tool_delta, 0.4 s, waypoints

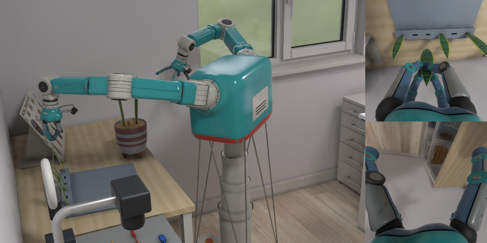R -81 664 2342, -35 93 9, -91 -37 19, 126, tips 0 -94 107, 94 0 109, 0 95 109, -95 0 109. L -545 679 1690, -8 100 -2, 85 6 -52, 0, tips 0 6 121, 6 0 122, 0 -7 122, -7 0 122. Base. Camera 920, -2 35 94, 100 5 0

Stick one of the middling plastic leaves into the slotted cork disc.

R500500500t500499500i501500499m500500500r501500500 L594501461497498524499t500481485i470500474m500529476r529500476 B500500500
